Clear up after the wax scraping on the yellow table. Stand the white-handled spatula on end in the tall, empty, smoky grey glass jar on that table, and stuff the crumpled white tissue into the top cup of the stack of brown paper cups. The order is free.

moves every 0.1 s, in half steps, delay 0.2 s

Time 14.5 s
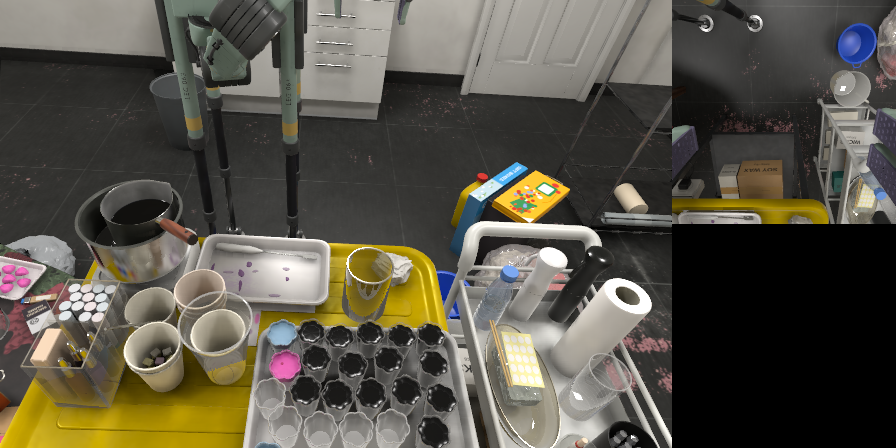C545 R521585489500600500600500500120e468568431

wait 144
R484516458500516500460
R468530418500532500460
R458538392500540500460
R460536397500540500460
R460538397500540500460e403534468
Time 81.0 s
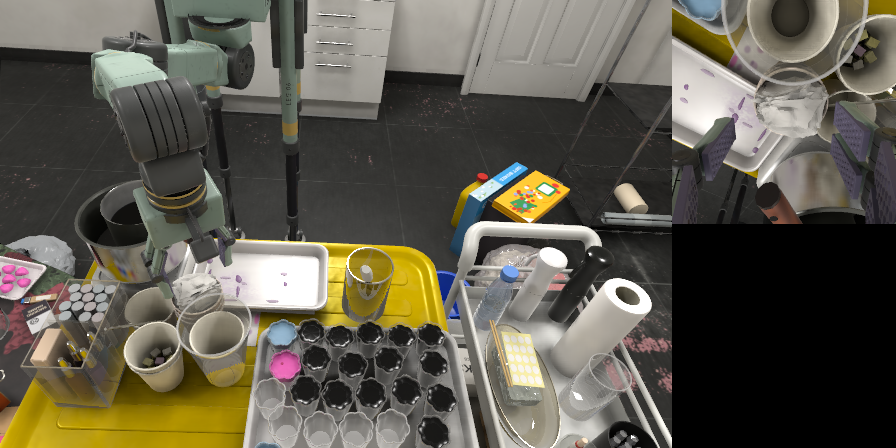C545 R458619345495599509416501446074e424585418

hold
hold
hold
hold
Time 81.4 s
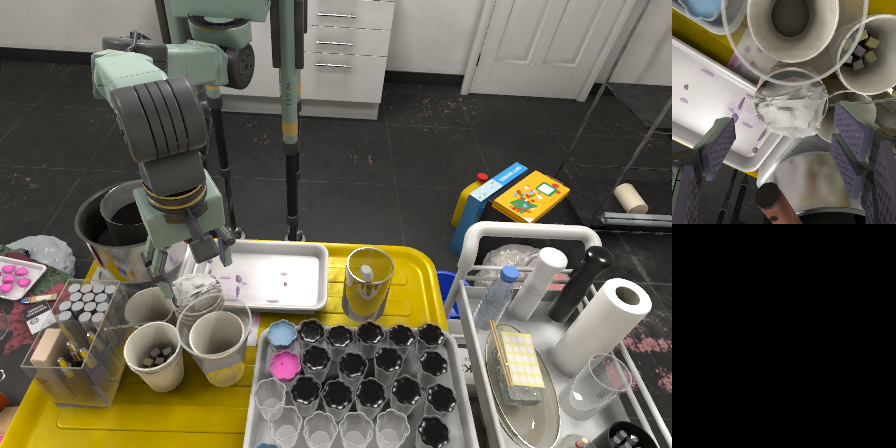C545 R458619345495599509416501446074e424585418

hold
hold
hold
hold
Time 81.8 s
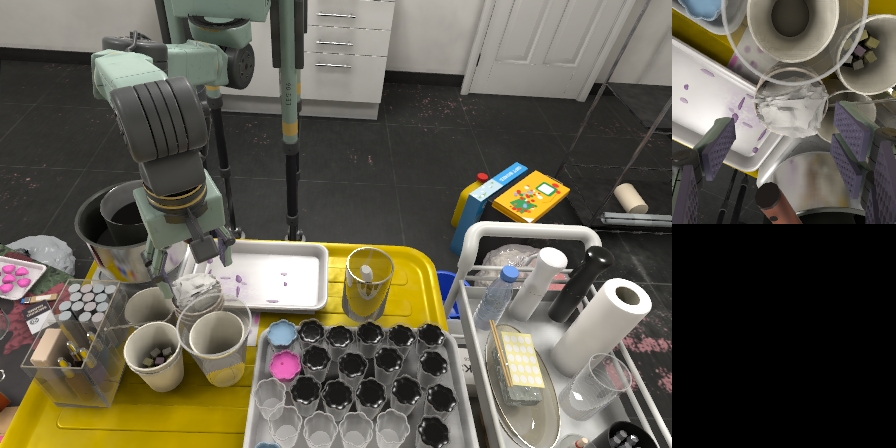C545 R458619345495599509416501446074e424585418

hold
hold
hold
hold
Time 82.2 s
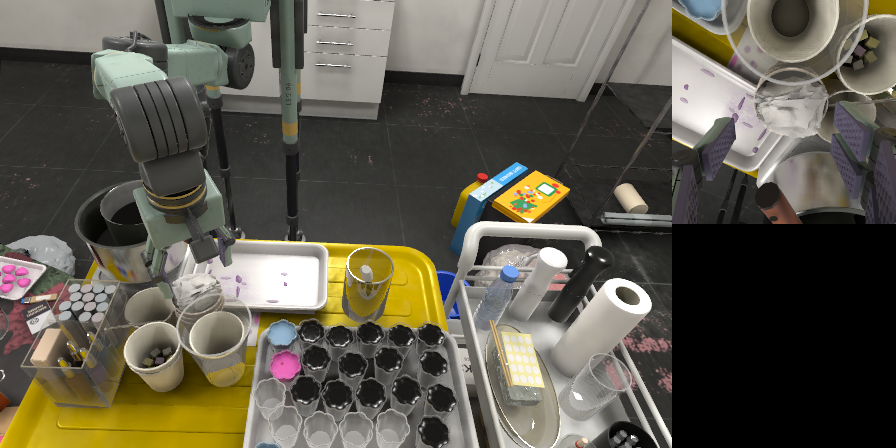C545 R458619345495599509416501446074e424585418

hold
hold
hold
hold
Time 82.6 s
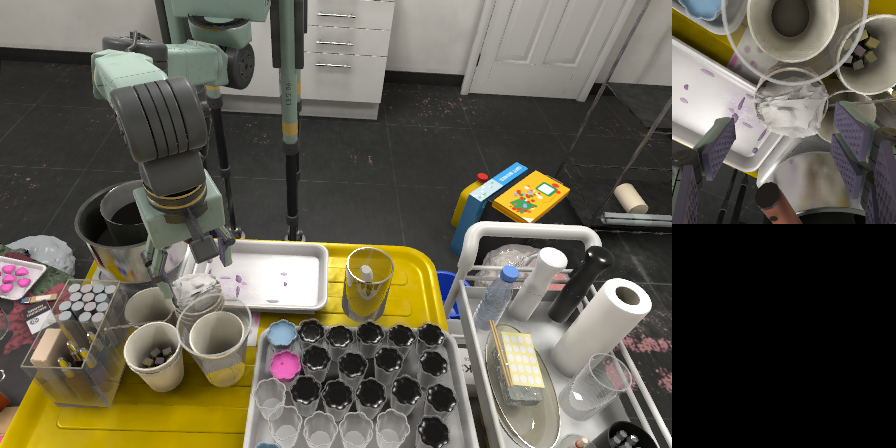C545 R458619345495599509416501446074e424585418

hold
hold
hold
hold
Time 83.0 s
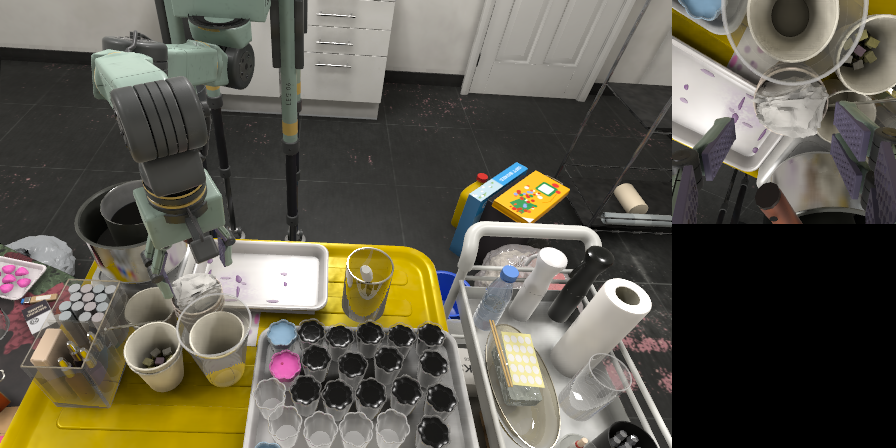C545 R458619345495599509416501446074e424585418

hold
hold
hold
hold
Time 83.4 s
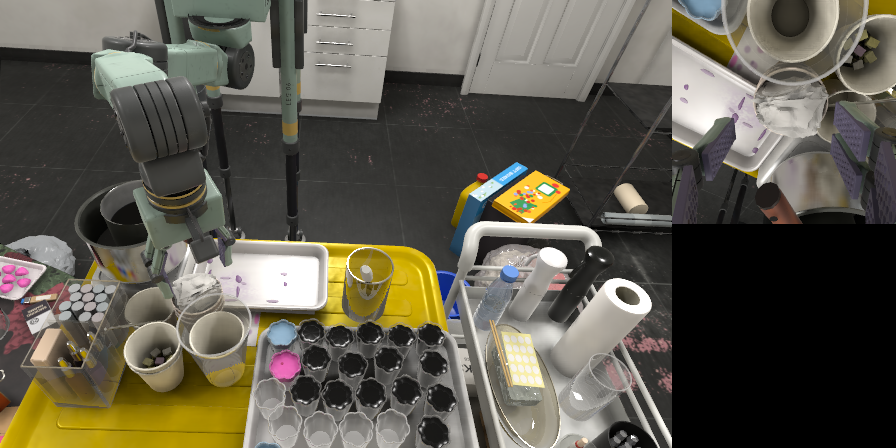C545 R458619345495599509416501446074e424585418

hold
hold
hold
hold
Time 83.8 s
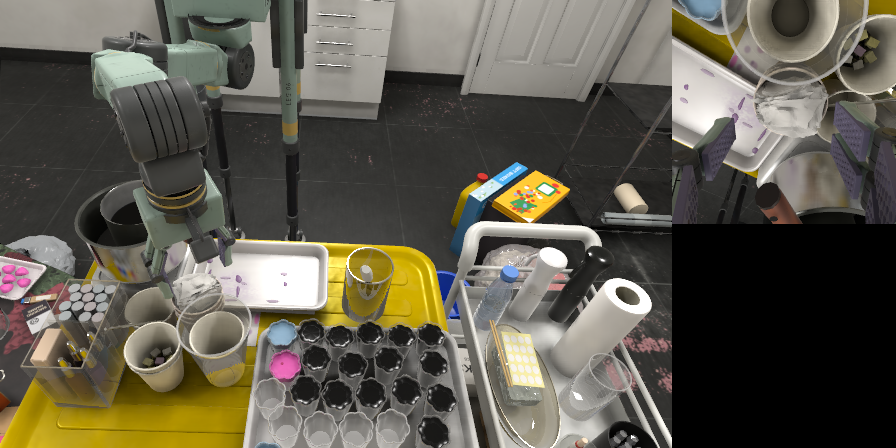C545 R458619345495599509416501446074e424585418

hold
hold
hold
hold
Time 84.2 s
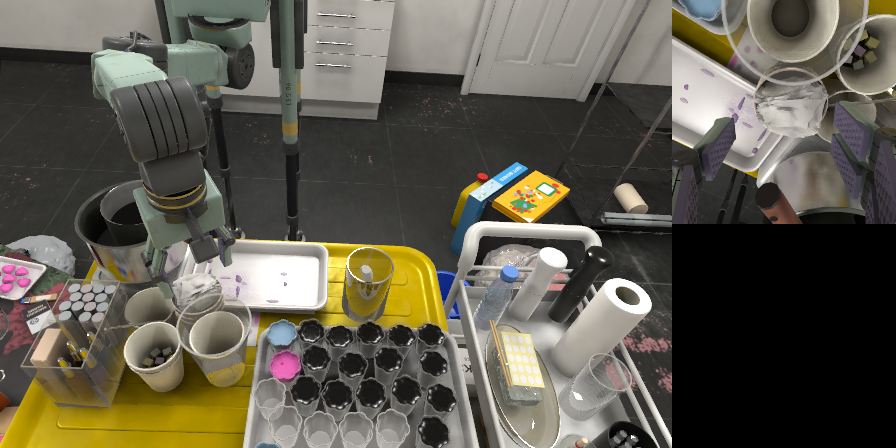C545 R458619345495599509416501446074e424585418

hold
hold
hold
hold
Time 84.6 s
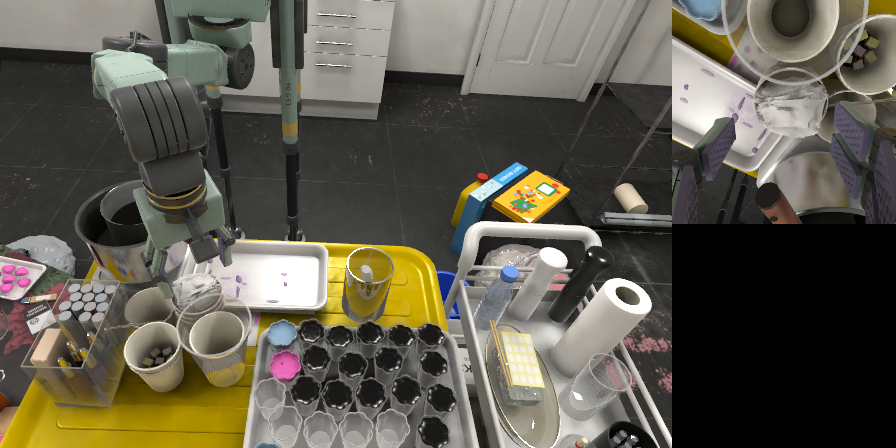C545 R458619345495599509416501446074e424585418

R499500497501500498486
R499500497501502498460
R498500499500502500460
R500500500500502500460
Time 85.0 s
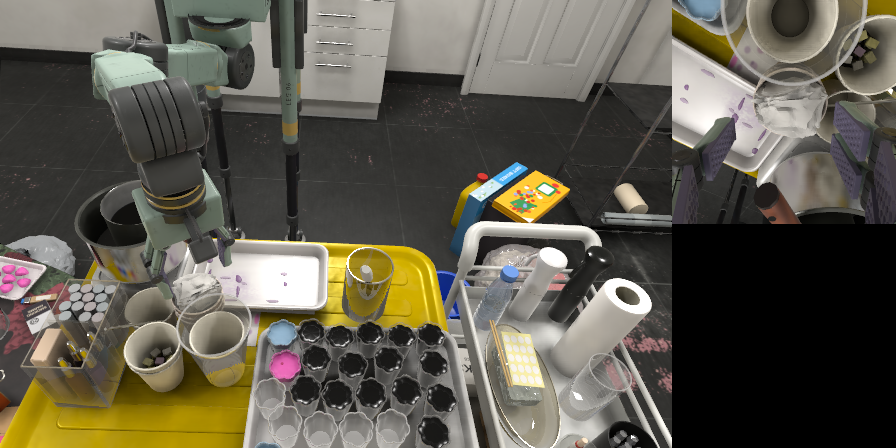C545 R457619345496599510415501447069e424585417

R500500500500500500460
R500500500500500500460
R500500500500500500468
hold
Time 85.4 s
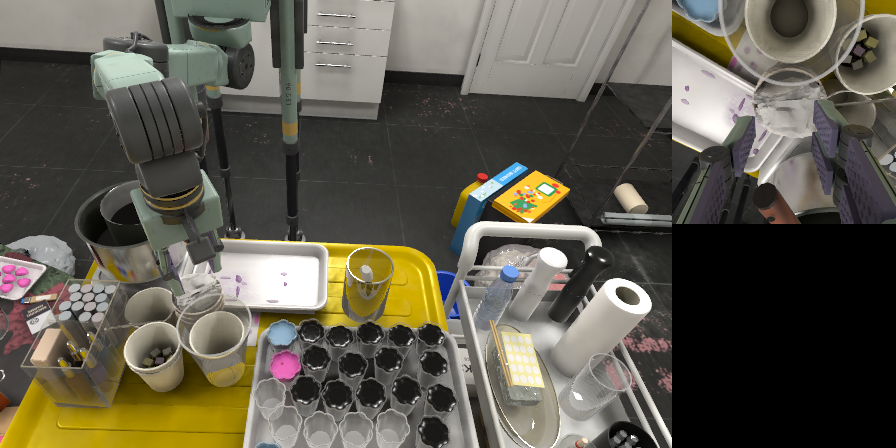C545 R457619345496599510415501447035e424585417

hold
hold
hold
R500502500
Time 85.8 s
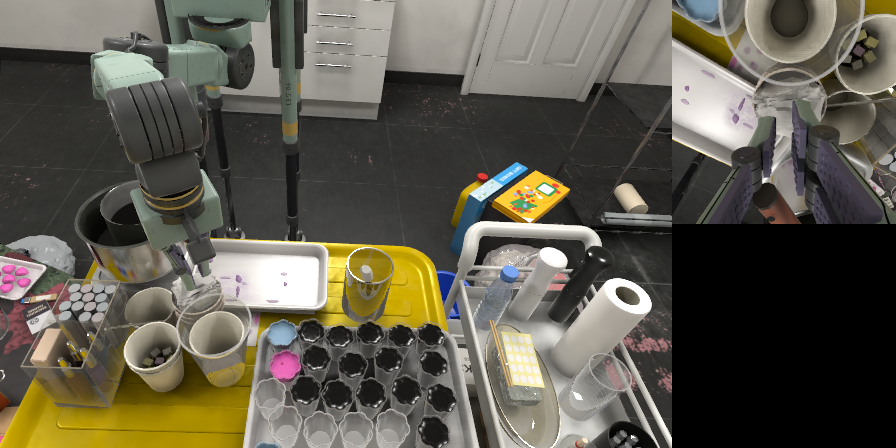C545 R457619345496599510415501447012e424585417

R500512500
R500522500
R500526500
R500526500
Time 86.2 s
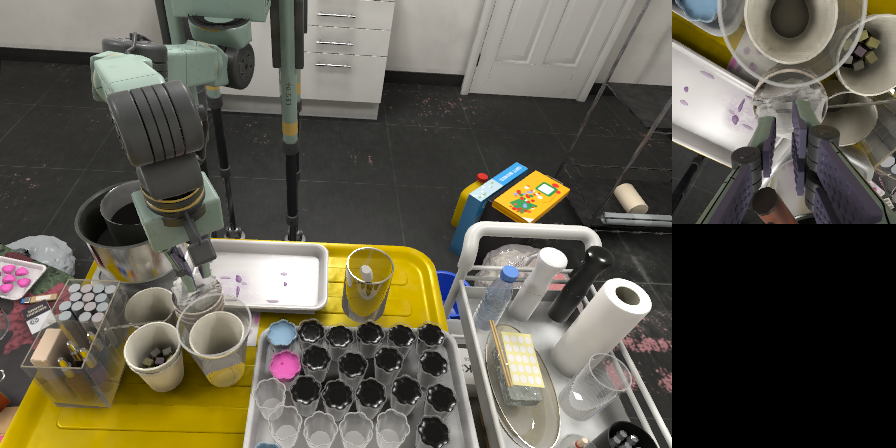C545 R457621345496599510415501447013e423586417

R500526500
R500526500
R500520500
hold
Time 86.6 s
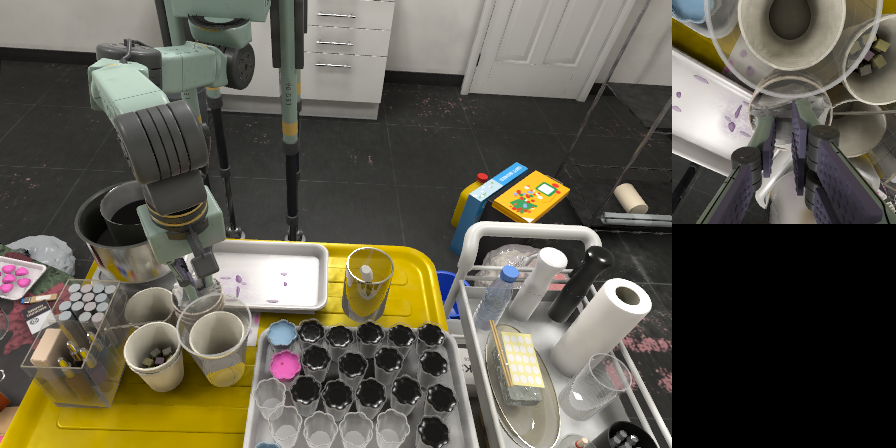C545 R457626345496599509415501447012e420588417

hold
hold
hold
hold
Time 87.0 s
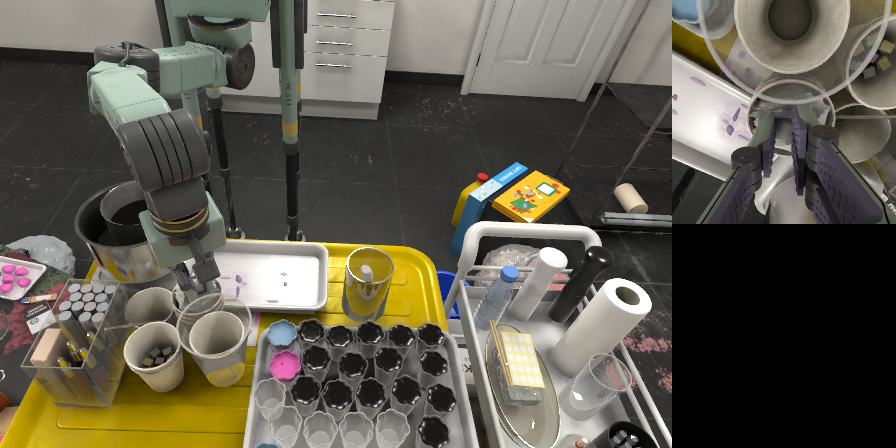C545 R457627345496599510415501447012e420589417

hold
hold
hold
hold
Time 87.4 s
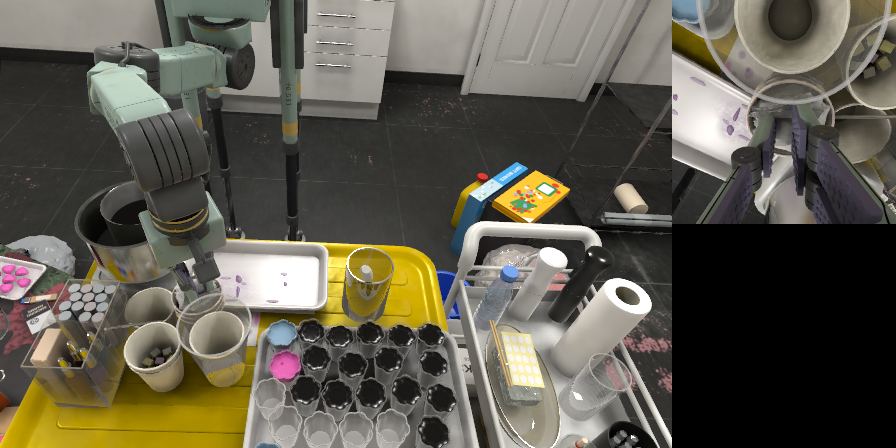C545 R457627345496599510415501447012e420589417

hold
hold
hold
hold
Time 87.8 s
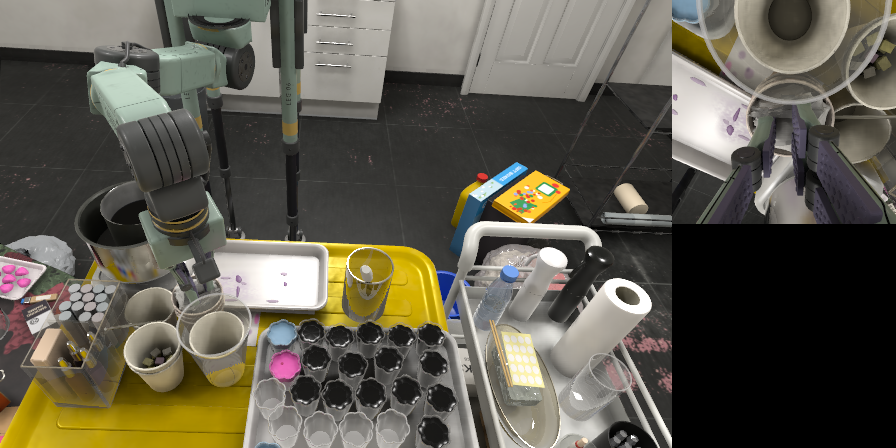C545 R457627345496599510415501447012e420589417

hold
hold
hold
hold
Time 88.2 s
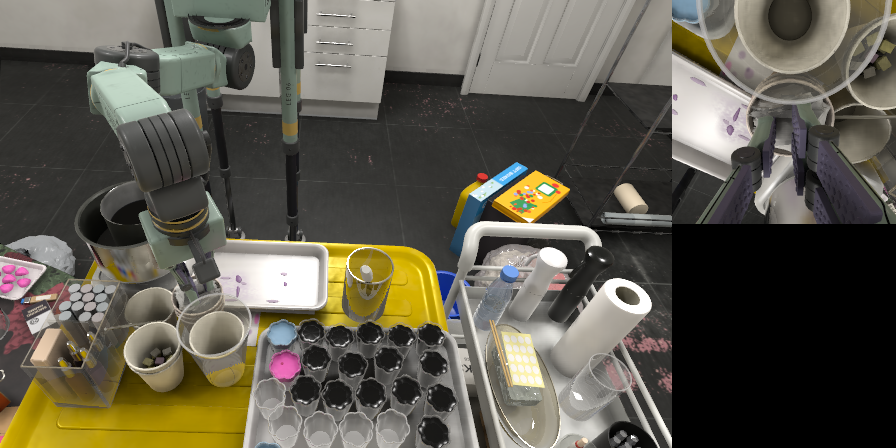C545 R457627345496599510415501447012e420589417

hold
hold
hold
hold
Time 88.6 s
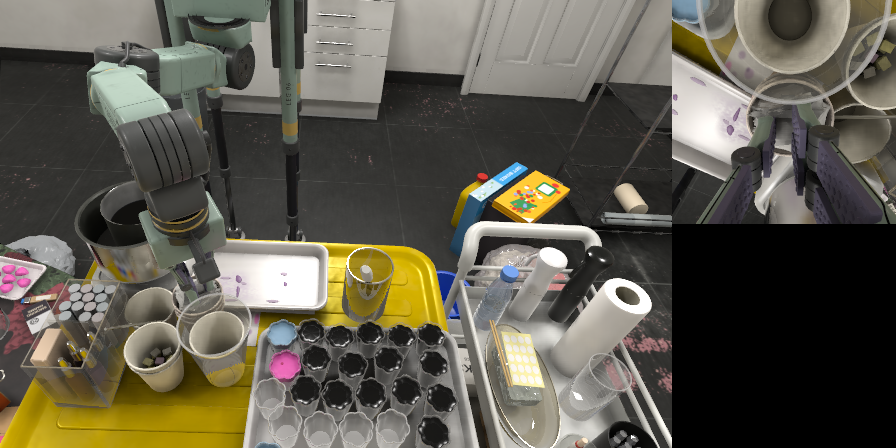C545 R457627345496599510415501447012e420589417

hold
hold
hold
hold
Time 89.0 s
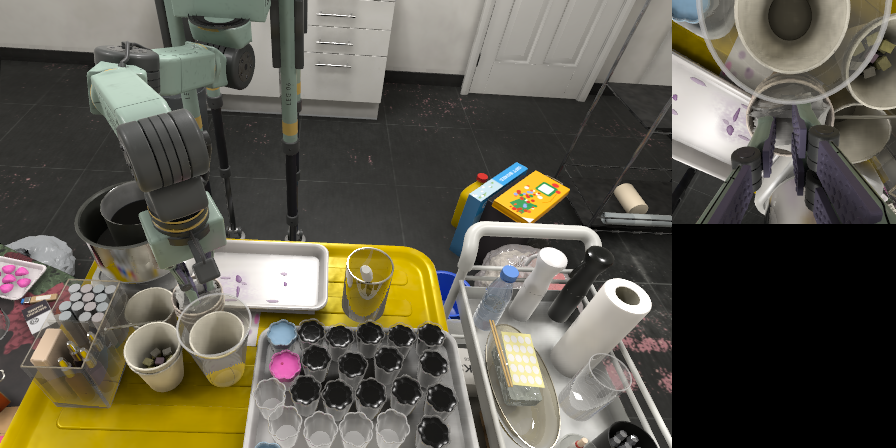C545 R457627345496599510415501447012e420589417

hold
hold
hold
hold
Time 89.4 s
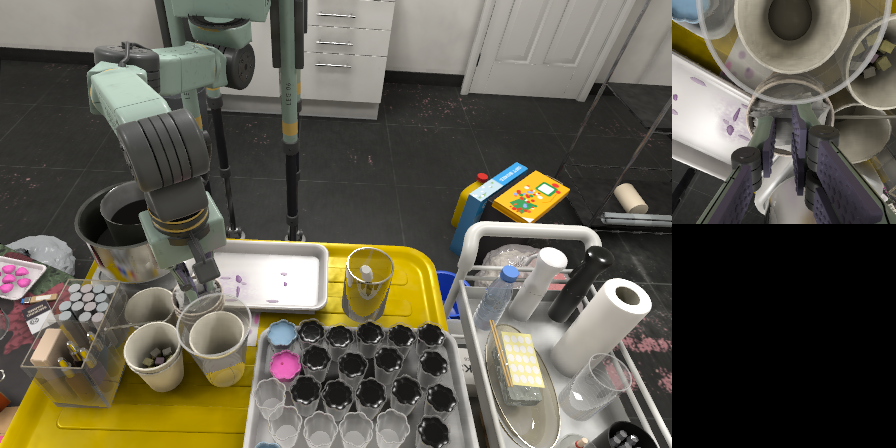C545 R457627345496599510415501447012e420589417

hold
hold
hold
hold
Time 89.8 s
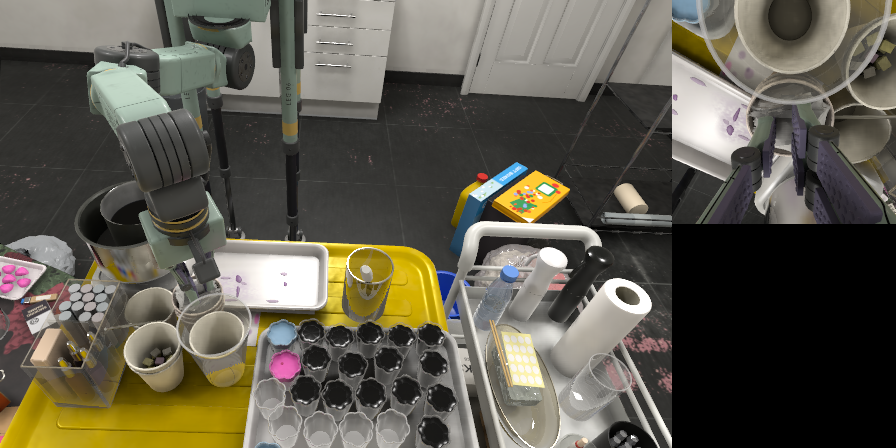C545 R457627345496599510415501447012e420589417

hold
hold
hold
hold
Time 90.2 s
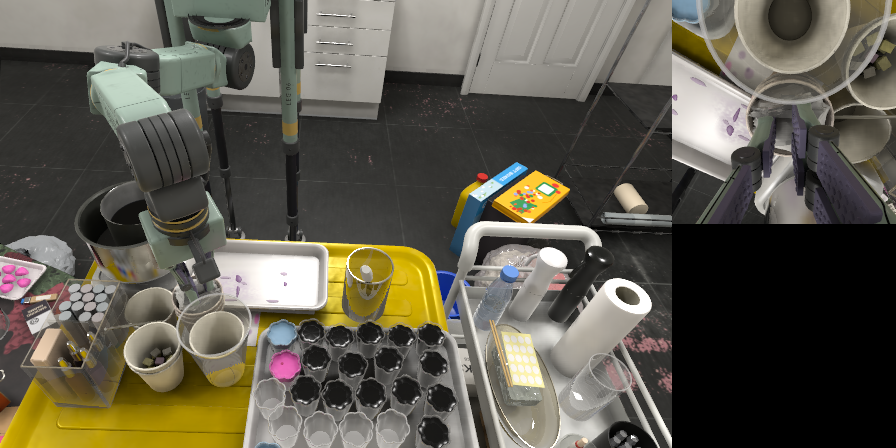C545 R457627345496599510415501447012e420589417

hold
hold
hold
hold
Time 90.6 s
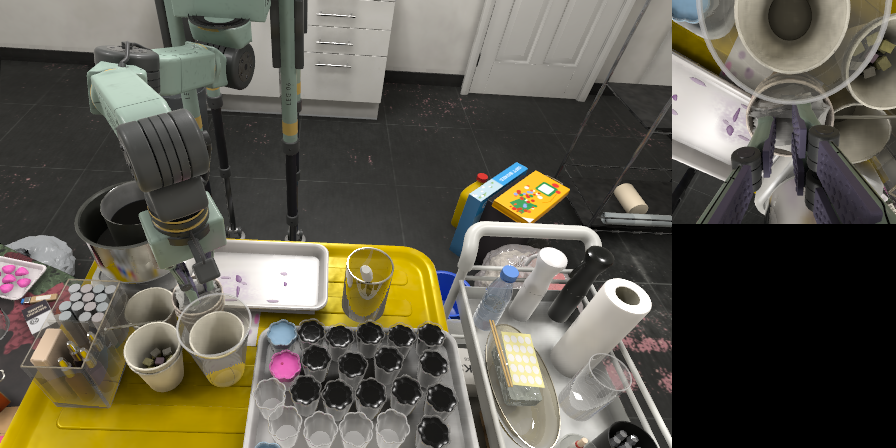C545 R457627345496599510415501447012e420589417

R500512500
R500524500
R500528500501500503500
R501522498504500506500
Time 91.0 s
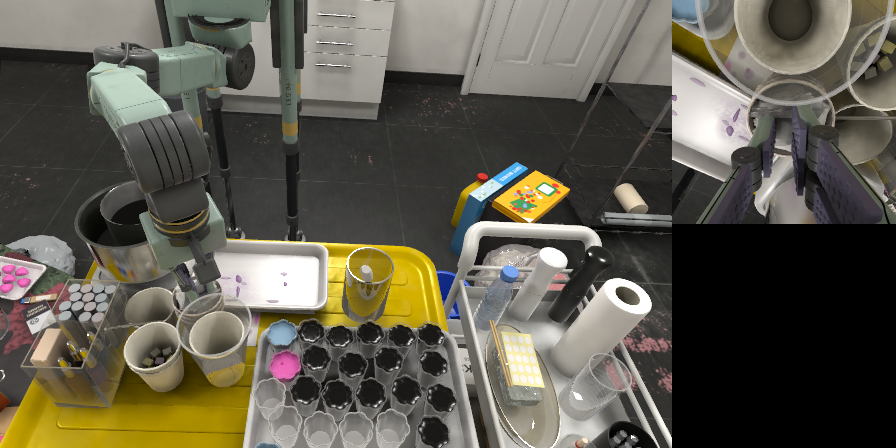C545 R457629345496599510415501447012e419590417

R503520499506500507500
R501520498507500505500
R500514500505500504500
hold
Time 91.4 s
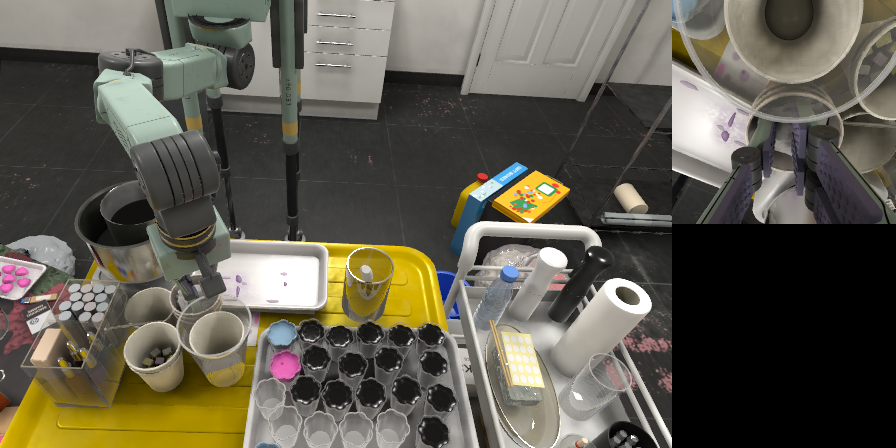C545 R458633345492599513415500447012e422591416

hold
hold
R499482497499500497500
R500460500495500496500
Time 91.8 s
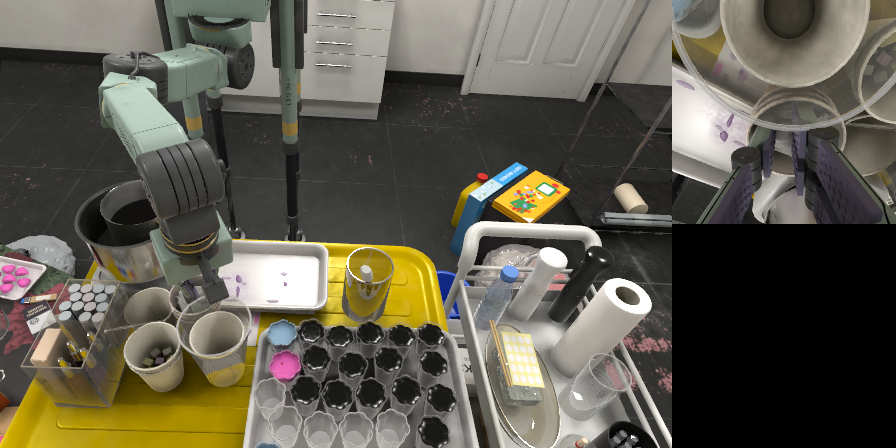C545 R458634345491599514415499447012e423592415

R500442500494500493500
R500438500492500492500
R507444494484504491500
R520456494478508490500
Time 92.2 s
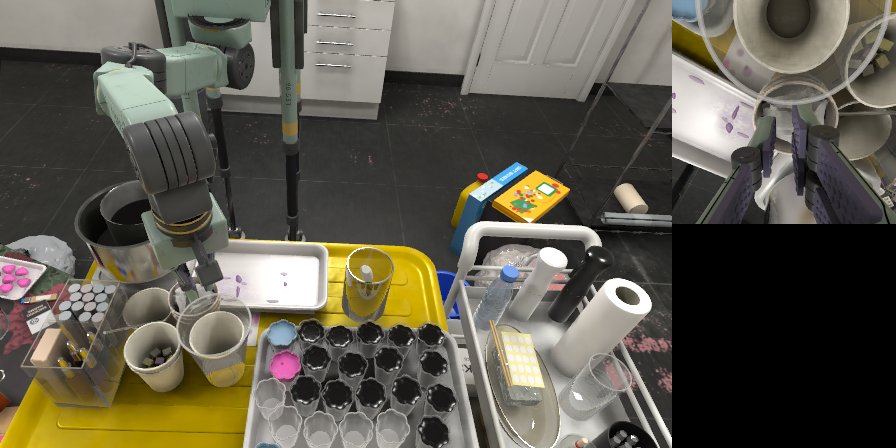C545 R458623345495599510415501447013e423587417

R550464511484508493500
R577470534493504495540
R582474543496500498540
R572472540496500500540
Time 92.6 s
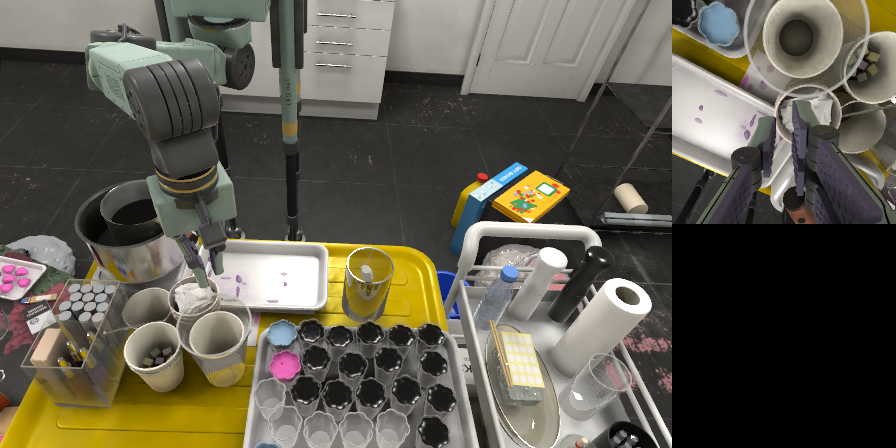C545 R467616347500600499413499451013e420583420

R561470536494500499540
R556470531494500499540
R534480522496500498540
R512494507498500499540
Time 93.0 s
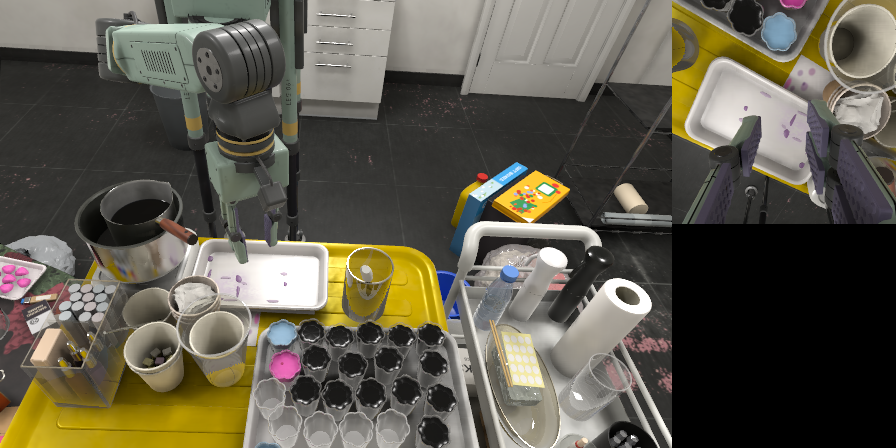C545 R480610355500600495413497451044e423578421

R500500500500500500540
R500502500500500500540
R500500500500500500540
R498500499500500500540
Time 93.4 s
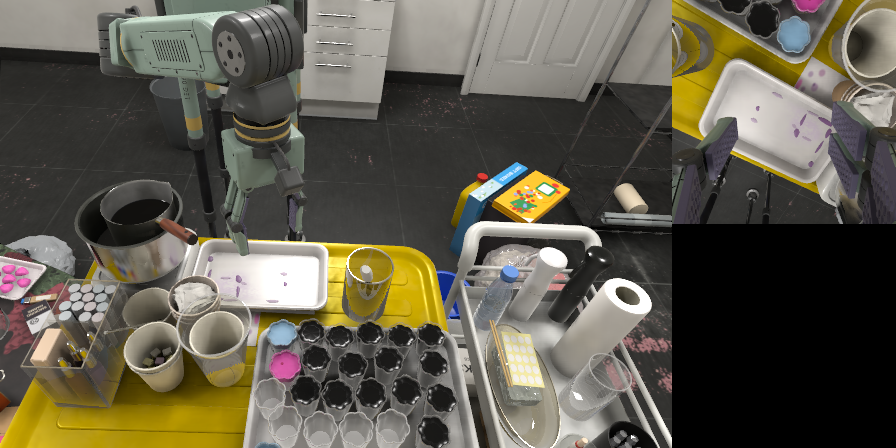C545 R482609356500600494413497451080e423578421

hold
hold
hold
hold
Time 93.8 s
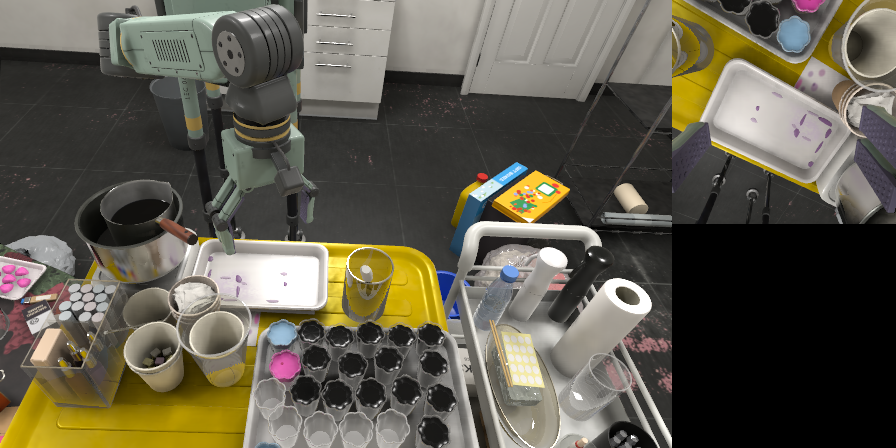C545 R481609356500600494413497451115e423578421

hold
hold
hold
hold
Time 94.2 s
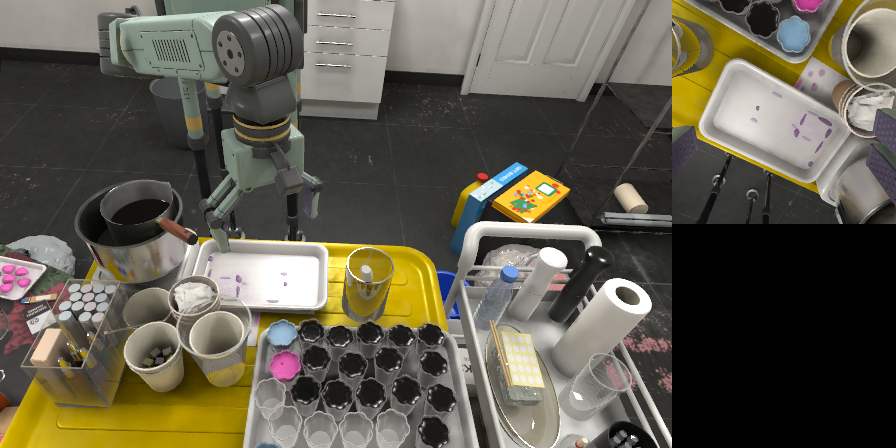C545 R481609356500600494413497451120e423578421

hold
hold
hold
hold
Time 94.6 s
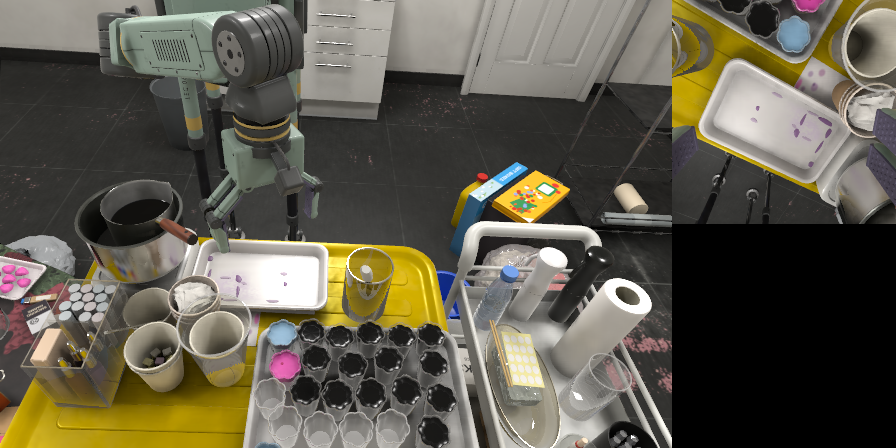C545 R481609356500600494413497451120e423578421

hold
hold
hold
hold
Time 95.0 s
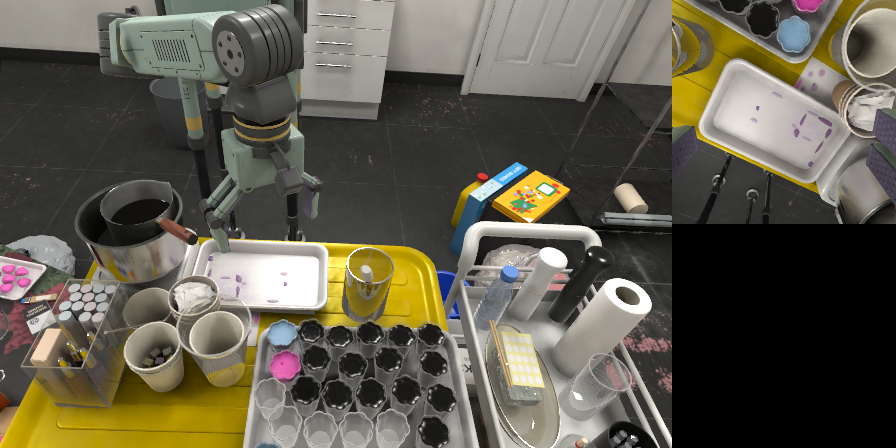C545 R481609356500600494413497451120e423578421

hold
hold
hold
hold
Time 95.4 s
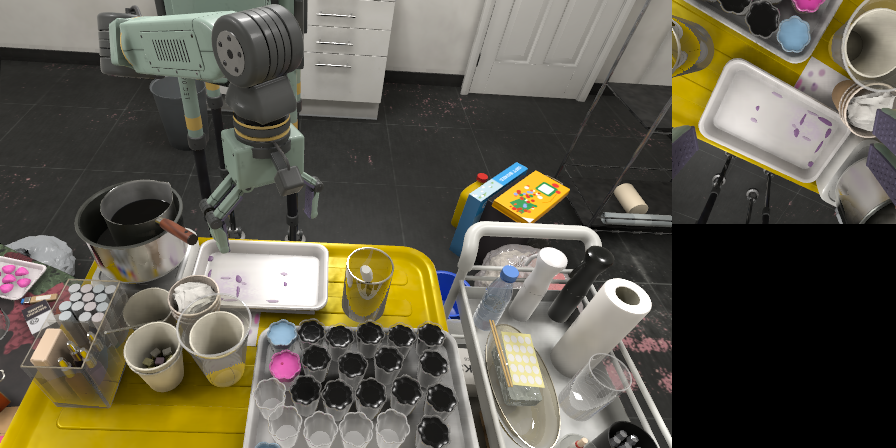C545 R481609356500600494413497451120e423578421

hold
hold
hold
hold
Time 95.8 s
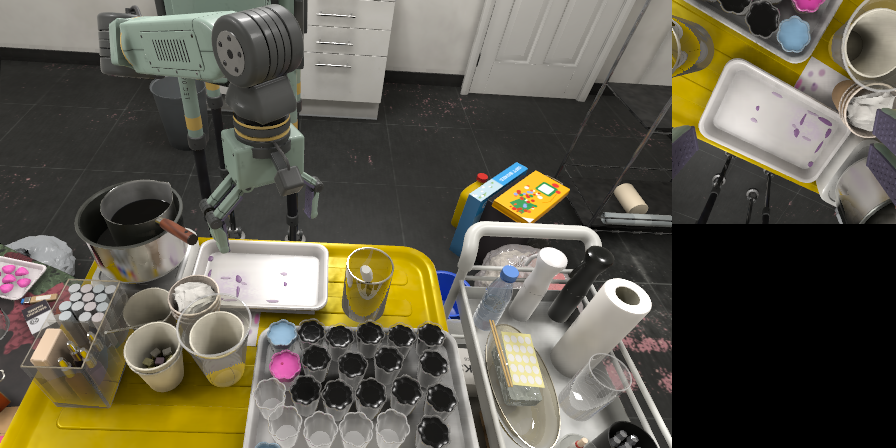C545 R481609356500600494413497451120e423578421

hold
hold
hold
hold
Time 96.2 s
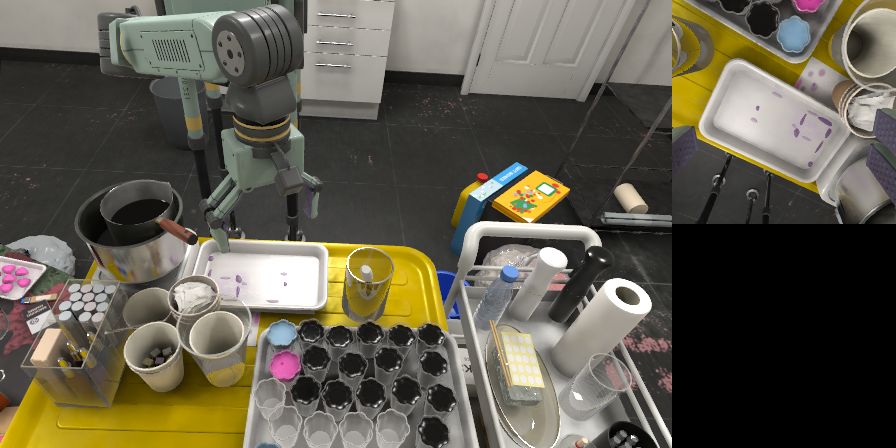C545 R481609356500600494413497451120e423578421

hold
hold
hold
hold
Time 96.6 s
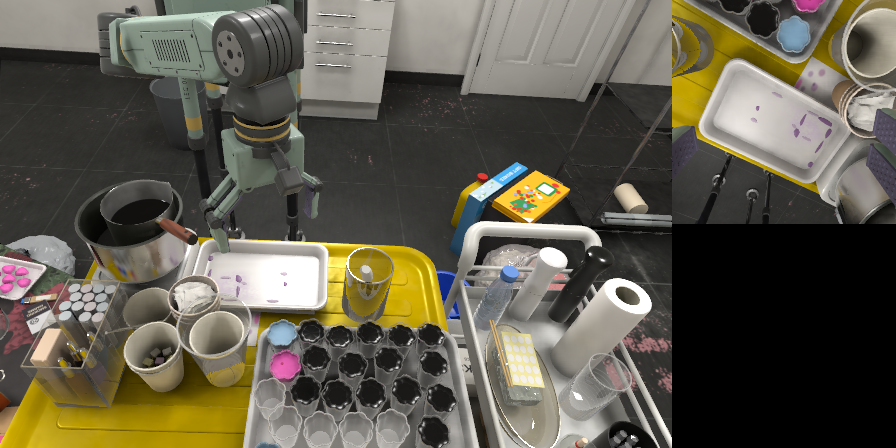C545 R481609356500600494413497451120e423578421

hold
hold
hold
hold
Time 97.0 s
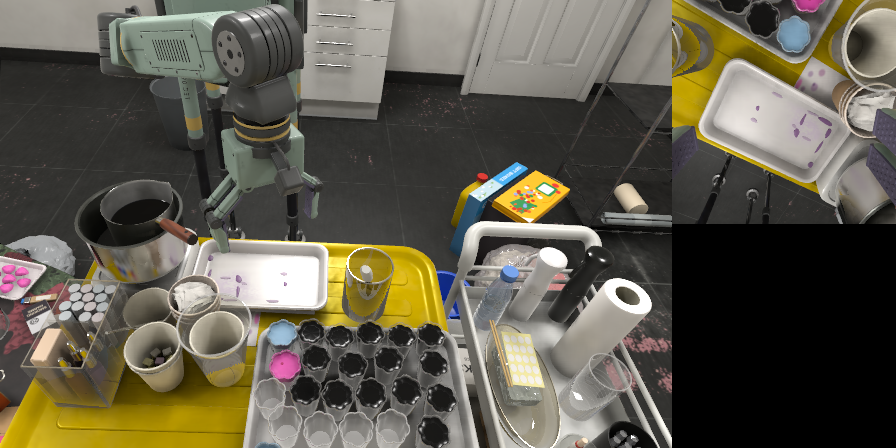C545 R481609356500600494413497451120e423578421

hold
hold
hold
hold
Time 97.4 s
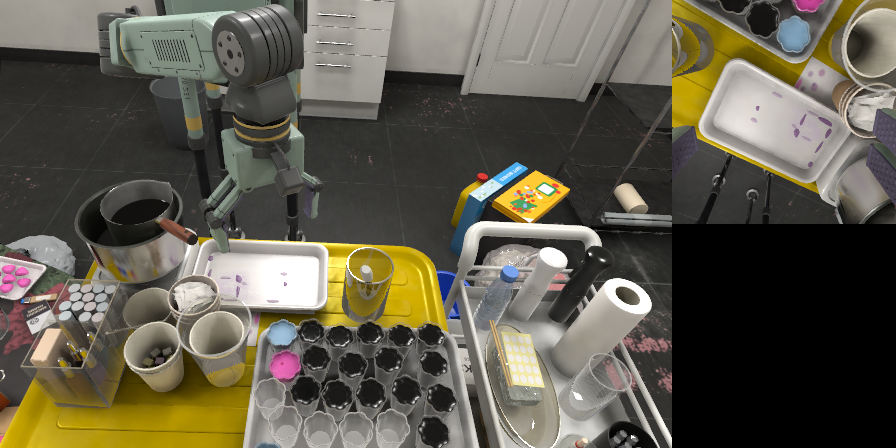C545 R481609356500600494413497451120e423578421

hold
hold
hold
hold
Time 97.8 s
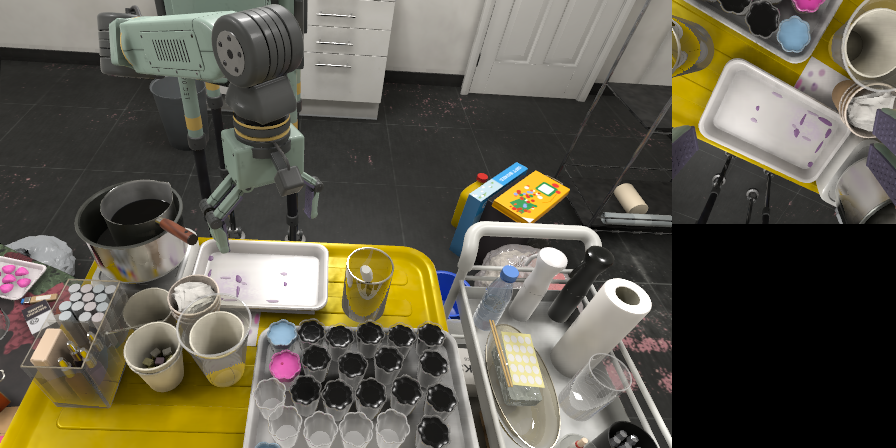C545 R481609356500600494413497451120e423578421

hold
hold
hold
hold
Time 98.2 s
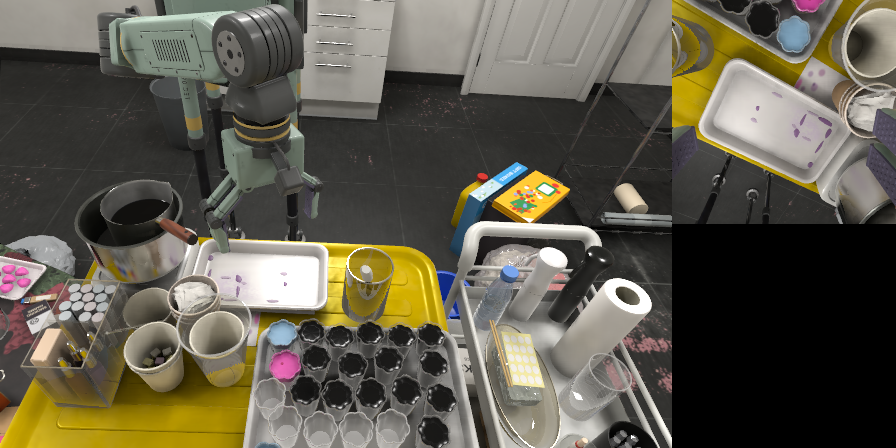C545 R481609356500600494413497451120e423578421

hold
hold
hold
hold
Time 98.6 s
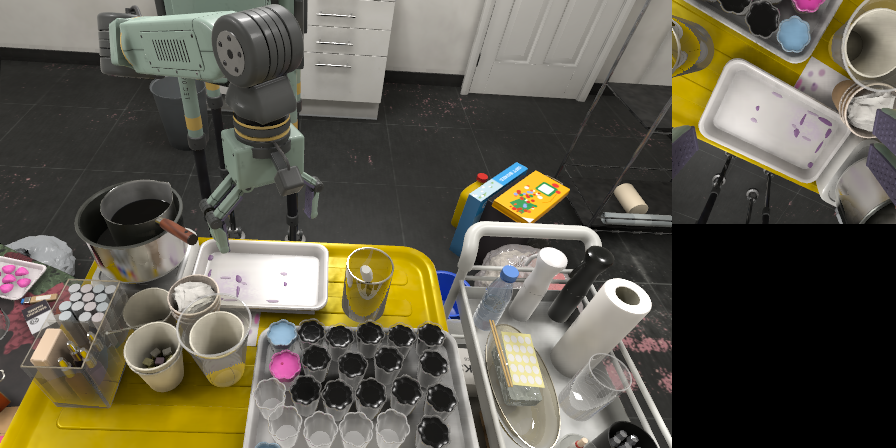C545 R481609356500600494413497451120e423578421

hold
hold
hold
hold
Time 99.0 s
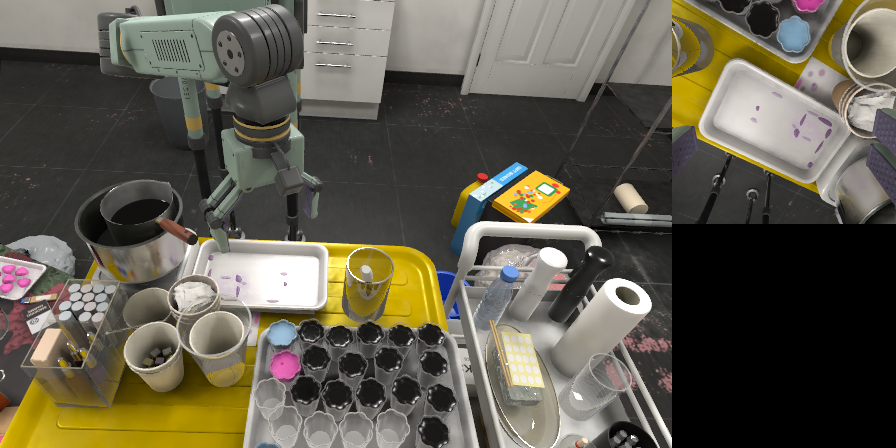C545 R481609356500600494413497451120e423578421

hold
hold
hold
hold
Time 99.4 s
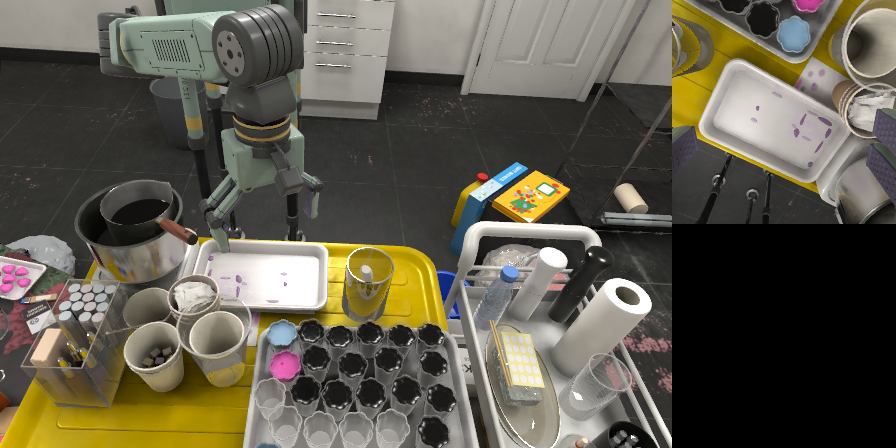C545 R481609356500600494413497451120e423578421

hold
hold
hold
hold
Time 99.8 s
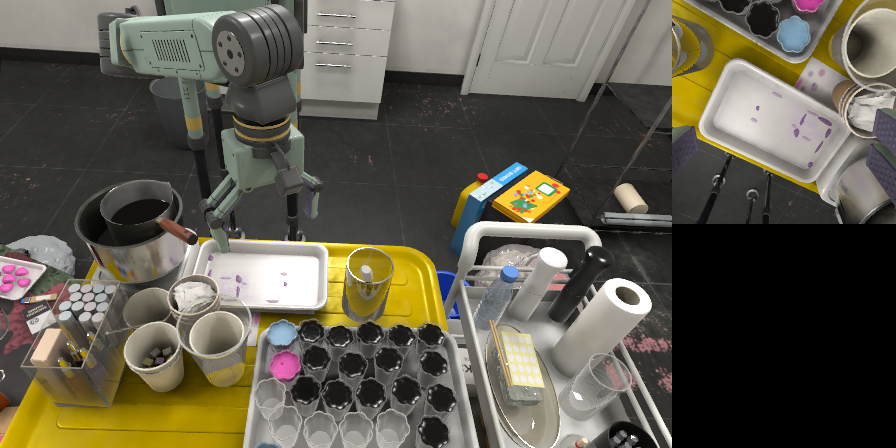C545 R481609356500600494413497451120e423578421

done
